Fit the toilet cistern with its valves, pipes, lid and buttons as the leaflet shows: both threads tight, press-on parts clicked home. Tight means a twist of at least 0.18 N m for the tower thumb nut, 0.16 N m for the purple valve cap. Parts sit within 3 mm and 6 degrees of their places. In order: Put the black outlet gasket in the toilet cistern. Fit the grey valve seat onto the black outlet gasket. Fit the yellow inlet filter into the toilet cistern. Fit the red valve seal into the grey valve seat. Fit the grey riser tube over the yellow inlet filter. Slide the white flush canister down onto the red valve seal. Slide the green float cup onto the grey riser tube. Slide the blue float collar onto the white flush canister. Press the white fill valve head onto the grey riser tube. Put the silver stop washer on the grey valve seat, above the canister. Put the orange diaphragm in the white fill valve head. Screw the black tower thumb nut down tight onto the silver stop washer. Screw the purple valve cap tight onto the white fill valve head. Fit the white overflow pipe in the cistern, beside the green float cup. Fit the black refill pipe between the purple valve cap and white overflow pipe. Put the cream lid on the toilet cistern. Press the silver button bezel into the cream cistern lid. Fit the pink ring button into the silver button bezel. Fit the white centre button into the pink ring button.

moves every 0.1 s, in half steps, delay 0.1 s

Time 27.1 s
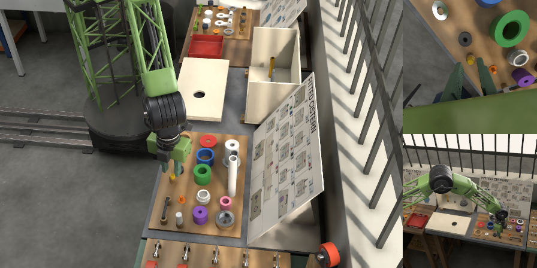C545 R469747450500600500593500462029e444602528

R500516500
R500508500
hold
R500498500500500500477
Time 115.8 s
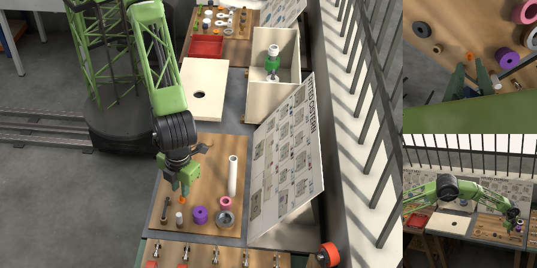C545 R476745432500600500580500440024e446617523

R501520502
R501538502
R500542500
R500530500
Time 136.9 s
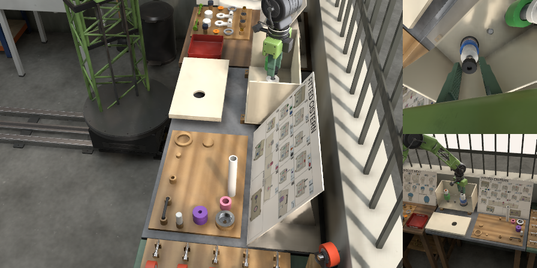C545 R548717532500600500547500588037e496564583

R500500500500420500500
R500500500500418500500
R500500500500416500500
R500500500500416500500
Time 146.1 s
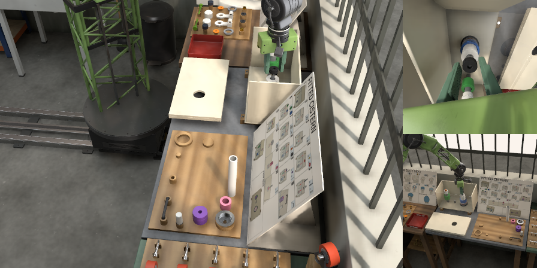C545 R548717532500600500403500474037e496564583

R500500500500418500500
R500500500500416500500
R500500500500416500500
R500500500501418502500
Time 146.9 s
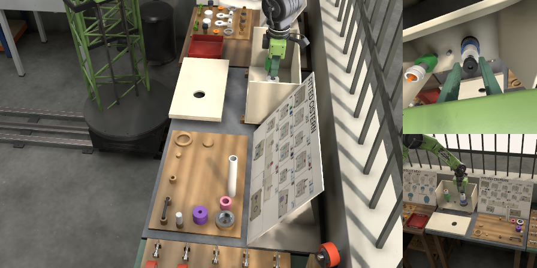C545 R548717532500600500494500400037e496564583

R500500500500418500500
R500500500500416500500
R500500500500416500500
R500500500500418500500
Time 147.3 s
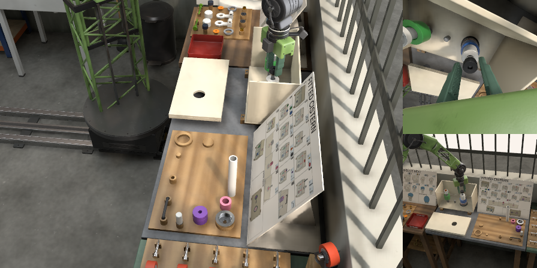C545 R548717532500600500554500416037e496564583

R500500500500426500500
R500500500500456500500
R500500500500486500500
hold
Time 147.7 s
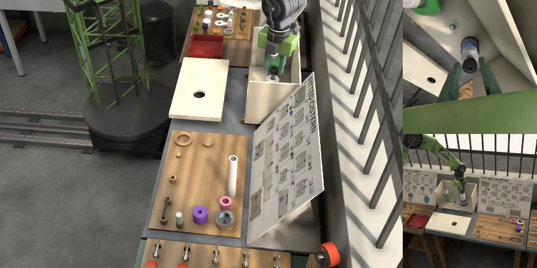C545 R548717532500600500584500446037e496564583

hold
R500500500500500500483
hold
hold
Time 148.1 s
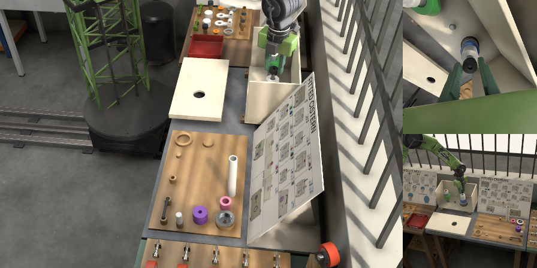C545 R548717532500600500584500446028e496564583

hold
R500500500500508500500
R500500500500538500494
R500500500500568500500
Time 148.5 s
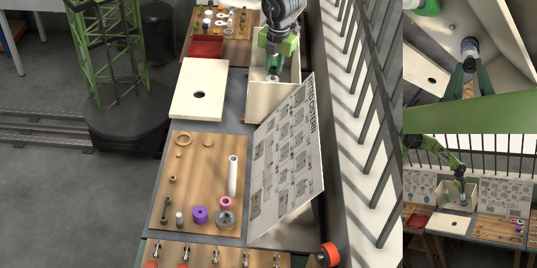C545 R548717532500600500581500441025e496564583

R500500500500580500500
R500500500500582500500
R500500500500582500500
R498500501500582500500
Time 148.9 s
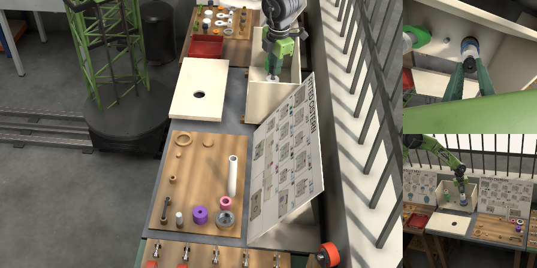C545 R548717532500600500534500406025e496564583

R498500501500584500500
R498500501500584500500
R498500501500582500500
R498500501500582500500
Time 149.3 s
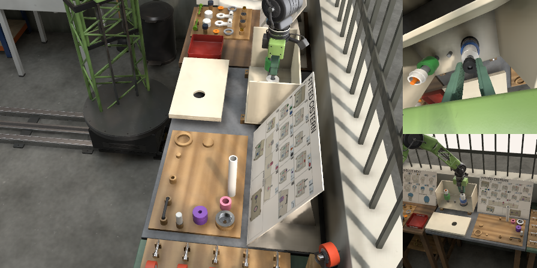C545 R548717532500600500472500404025e496564583

R499500503500582500500
R499500503500582500500
R499500503500584500500
R499500503500584500500
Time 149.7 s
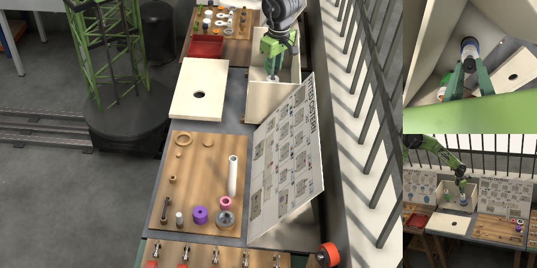C545 R548718532500600500422500438025e496564583

R499500503500582500500
R499500503500582500500
R499500503500582500500
R499498503500582500500
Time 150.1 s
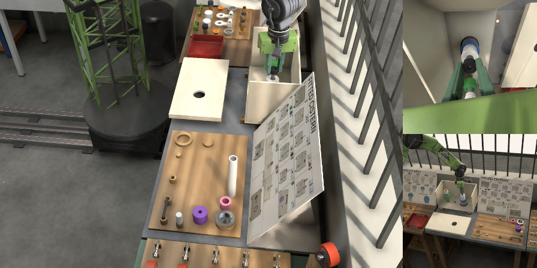C545 R548718532500600500400500496025e496564583

R501498502500584500500
R502498504500584500500
R502498504500582500500
R501498502500582500500
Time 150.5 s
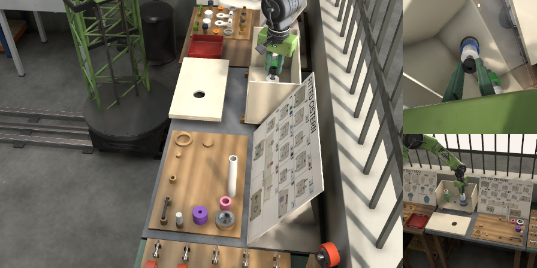C545 R548718532500600500417500555025e496564583

R501498502500582500500
R501498502500582500500
R502498504500582500500
R504498503500584500500
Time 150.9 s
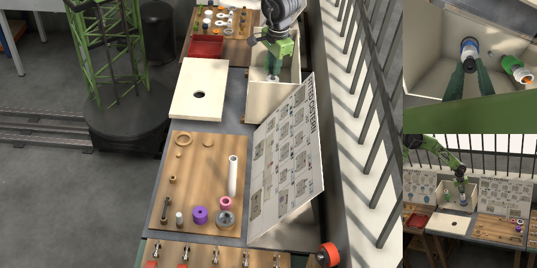C545 R548718532500600500464500593025e496564583

R503498501500584500500
R503498501500582500500
R503498501500582500500
R503498501500574500500
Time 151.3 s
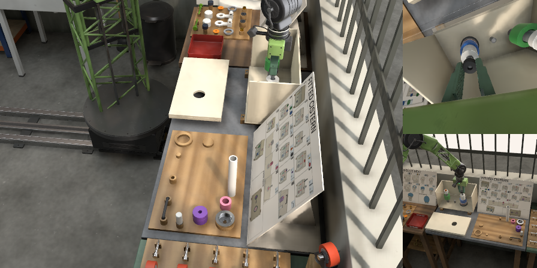C545 R548718532500600500526500597025e496564583

R503498501500544500500
R503498501500516500500
hold
hold
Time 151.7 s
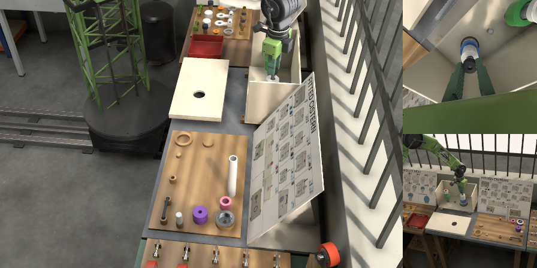C545 R548718532500600500552500586025e496564583

R503498501500498500512
hold
hold
hold
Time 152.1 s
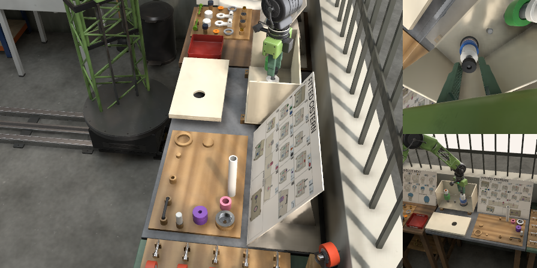C545 R548717532500600500551500586037e496564583

R499500498500492500500
R500500500500462500500
R500500500500432500500
R500500500500420500500
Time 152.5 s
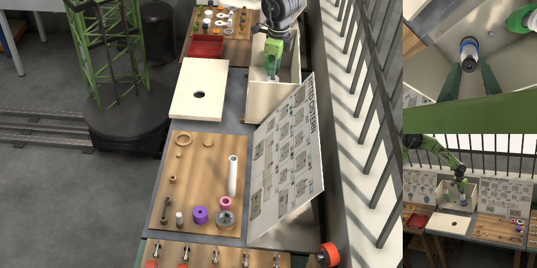C545 R548717532500600500534500594037e496564583

R500500500500420500500
R500500500500420500500
R500500500500418500500
R500500500500418500500
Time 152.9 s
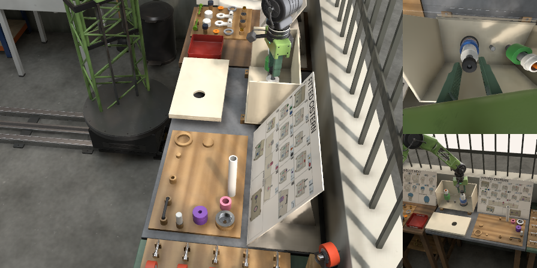C545 R548717532500600500474500596037e496564583

R500500500500418500500
R500500500500418500500
R500500500500418500500
R500500500500418500500
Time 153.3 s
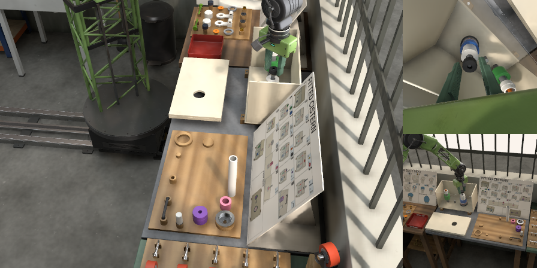C545 R548717532500600500422500563037e496564583

R500500500500418500500
R500500500500418500500
R500500500500420500500
R500500500500420500500
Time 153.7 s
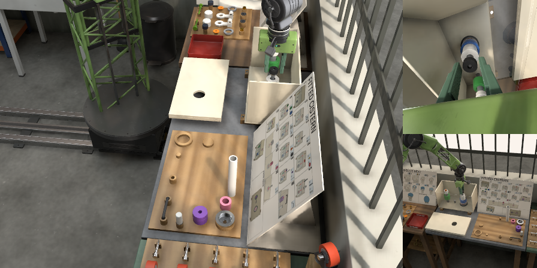C545 R548717532500600500400500506037e496564583

R500500500500418500500
R500500500500418500500
R500500500500418500500
R500500500500418500500
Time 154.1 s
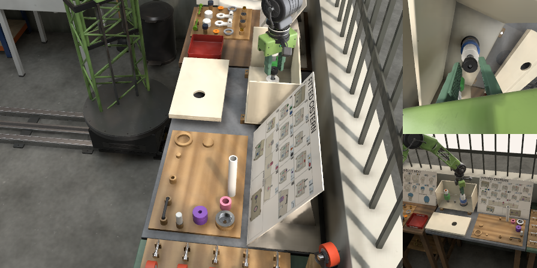C545 R548717532500600500415500447037e496564583

R500500500500418500500
R500500500500418500500
R500500500500420500500
R500500500500420500500
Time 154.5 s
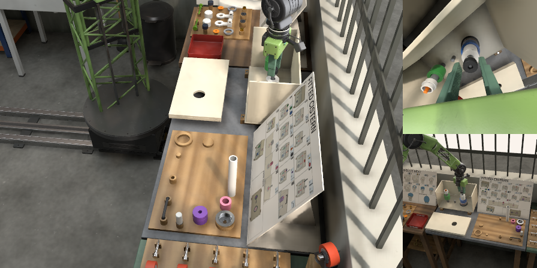C545 R548717532500600500461500408037e496564583

R500500500500418500500
R500500500500418500500
R500500500500418500500
R500500500500418500500
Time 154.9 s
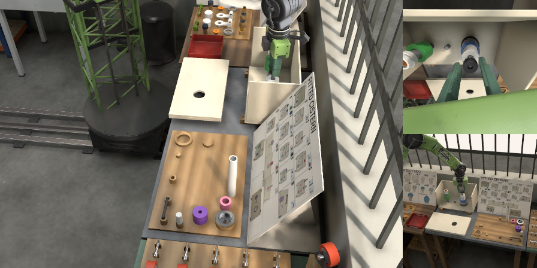C545 R548717532500600500522500402037e496564583

R500500500500418500500
R500500500500418500500
R500500500500418500500
R500500500500420500500
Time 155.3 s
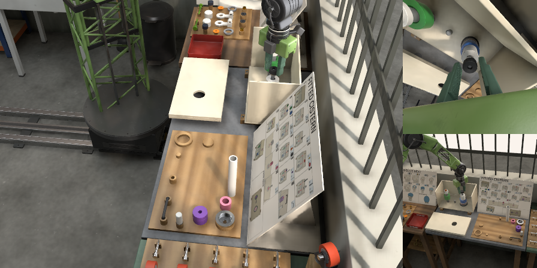C545 R548717532500600500574500433037e496564583

R500500500500420500500
R500500500500418500500
R500500500500418500500
R500500500500418500500
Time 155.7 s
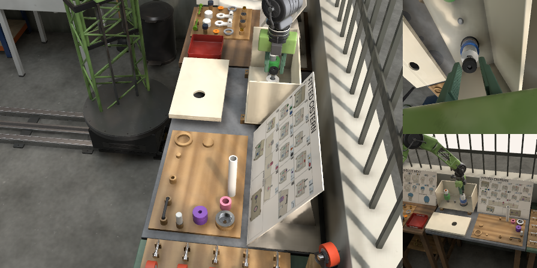C545 R548717532500600500599500488037e496564583

R500500500500420500500
R500500500500444500500
R500500500500476500500
hold
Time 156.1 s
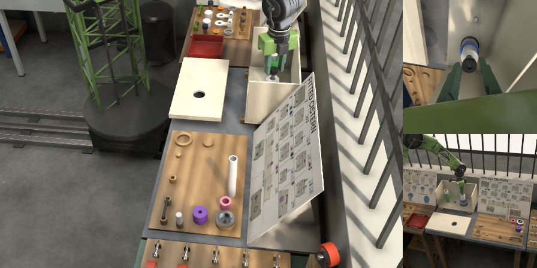C545 R548717532500600500593500536037e496564583

hold
R500500500500500500483
hold
hold
hold
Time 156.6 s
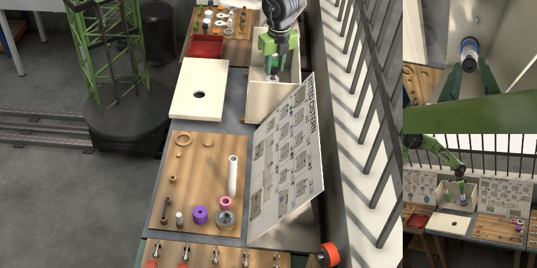C545 R548717532500600500593500537030e496564583

hold
hold
R500500500499510498493
R500498500499542498500
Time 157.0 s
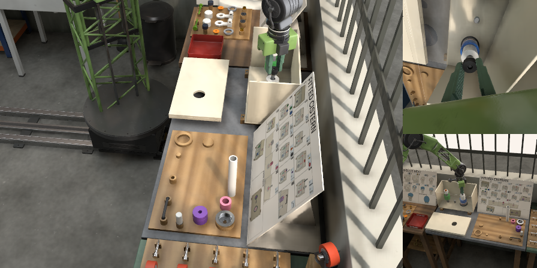C545 R548718532500600500593500537025e496565583

R501498502500570500504
R501498502500582500500
R501498502500582500500
R500498500500582500500
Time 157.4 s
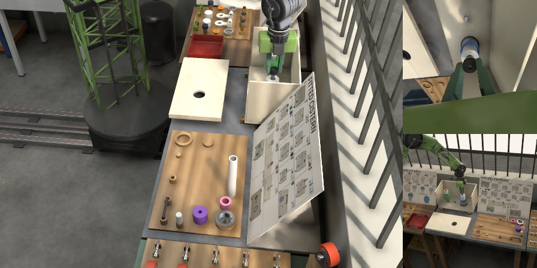C545 R548718532500600500600500493025e496564583

R500498500500582500500
R500498500500584500500
R500498500500584500500
R500498500500582500500
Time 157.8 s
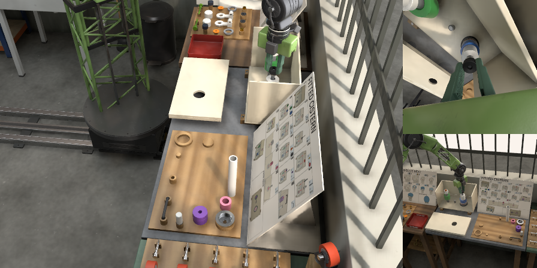C545 R548718532500600500577500436025e496564583

R500498500500582500500
R500498500500582500500
R500498500500582500500
R498498501500584500500
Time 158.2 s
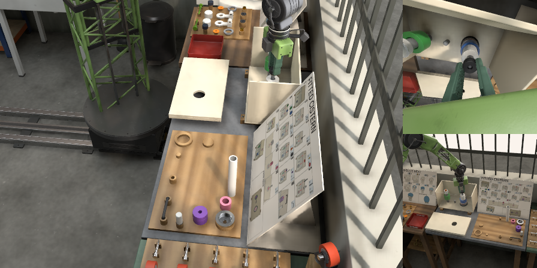C545 R548718532500600500525500403025e496565583

R498498501500584500500
R498498501500582500500
R498498501500582500500
R499498503500582500500
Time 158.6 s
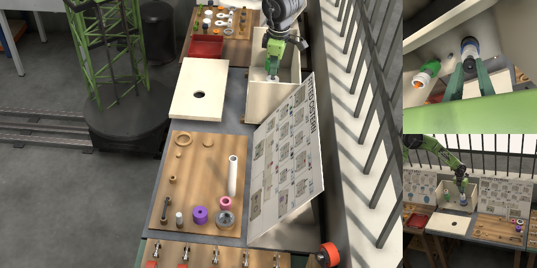C545 R548718532500600500464500407025e496565583

R499498503500582500500
R499498503500584500500
R499498503500584500500
R499498503500582500500
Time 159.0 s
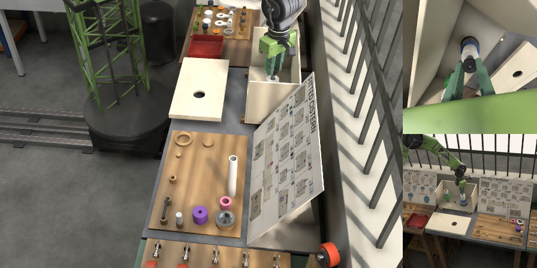C545 R548718532500600500416500446025e496565582

R499498503498582501500
R499498503500582500500
R501498502500584500500
R501496502500584500500
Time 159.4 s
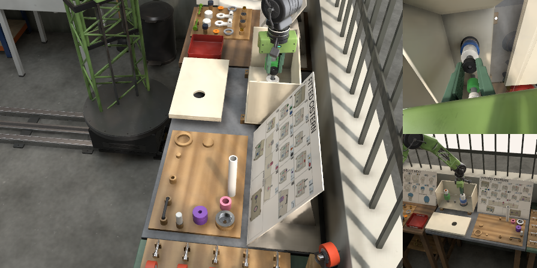C545 R548718532500600500400500504025e496564583

R501496502500582500500
R501498502500584500500
R501498502500586500500
R500498500500586500490
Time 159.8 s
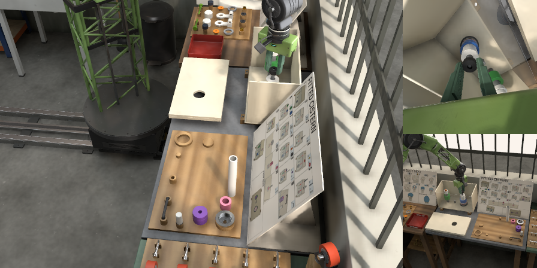C545 R548718532500600500421500561027e496564583

R500500500500574500490
R500500500500542500500
R500498500500514500500
hold
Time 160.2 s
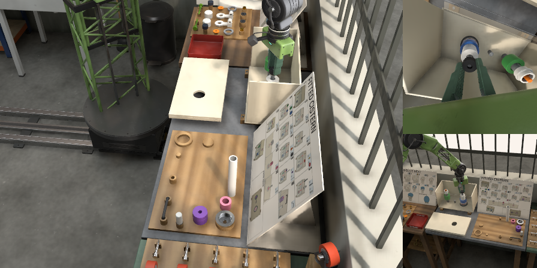C545 R548718532500600500459500591025e496564583

hold
R500498500500502500504
hold
hold
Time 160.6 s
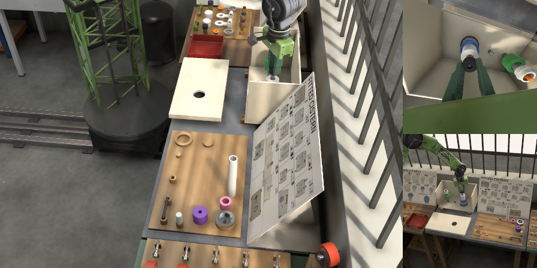C545 R548718532500600500460500592025e496565583

hold
hold
R498498501
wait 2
R498496501500522500500
R498496501500540500500
R498498501500532500500
hold
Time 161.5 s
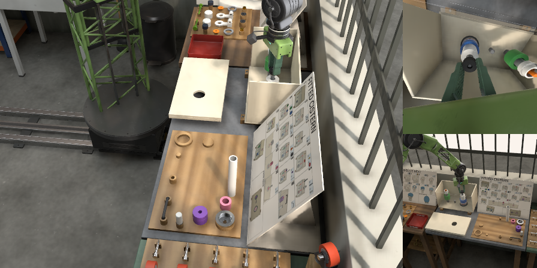C545 R548717532500600500473500596026e496564583

R498498501500506500500
hold
hold
R498498501500502500512
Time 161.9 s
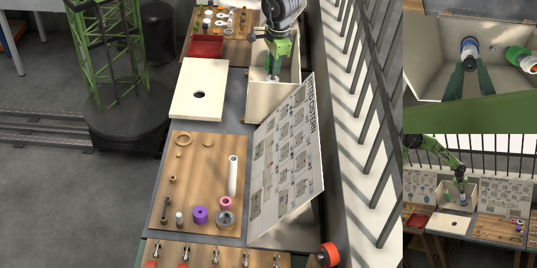C545 R548717532500600500478500598026e496564583

hold
hold
hold
R502496499
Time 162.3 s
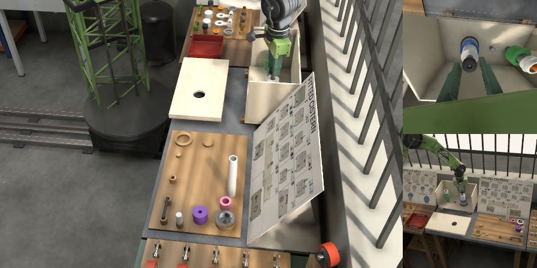C545 R548717532500600500478500598038e496564583

R500474500
R498452496
R490436481500492500500
R480438461500482500516
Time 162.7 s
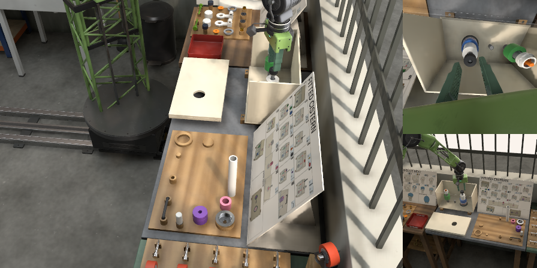C545 R548710531500600500478500598038e494561584

R466454436500474500500
R460470419500470500500
R455492411501466502500
R456504412500464500500
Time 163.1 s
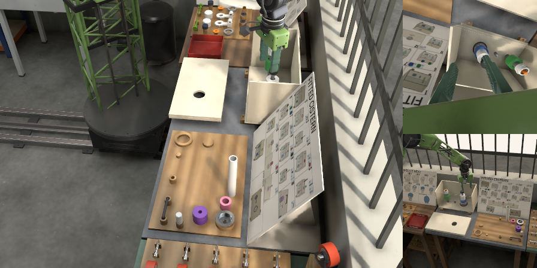C545 R540701517500600500459500591054e486557581

R459508413500464500500
R458510416500464500500
R460512419500464500500
R462510423500464500500
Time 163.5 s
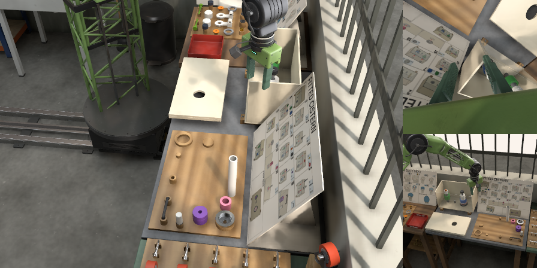C545 R531703498500600500435500576054e479563569

R463510425498464501500
R463512425498464501500
R463510425499464498500
R461510426499464498500
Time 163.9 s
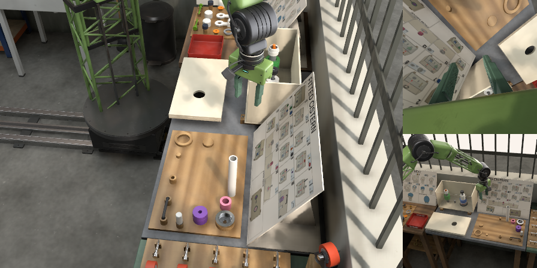C545 R522705482500600500417500556054e474570560

R462510427500464500500
R465510428500464500500
R464510426500464500500
R461510426498464501500
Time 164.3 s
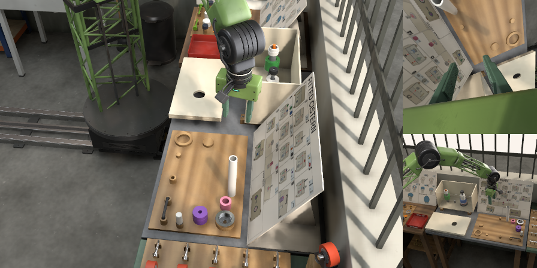C545 R514707466500600501405500531054e468578550

R463510425498464501500
R463510425500464500500
R461512421499464498500
R460512419499464498500
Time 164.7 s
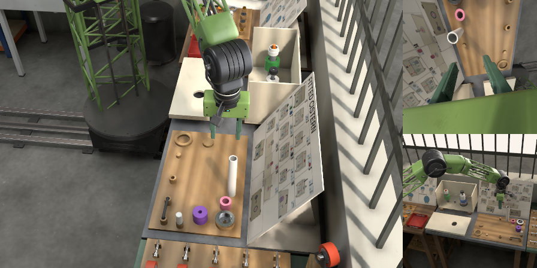C545 R506709449500600501400500504054e463589541

R460514419498466501500
R459520418498466501500
R458530416500464500500
R459544418500464500500
